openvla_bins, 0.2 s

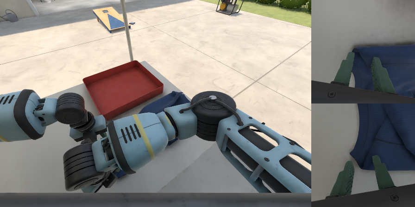R -153 248 434, -1 56 83, 64 -63 44, 34. L -226 153 514, 10 67 74, 93 -32 17, 31. Base. Head 0 50. Camera 529, 0 -64 -77

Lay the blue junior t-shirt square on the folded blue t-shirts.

128 128 128 128 128 128 78 128 128 128 128 128 128 72 128 128 128 128 128
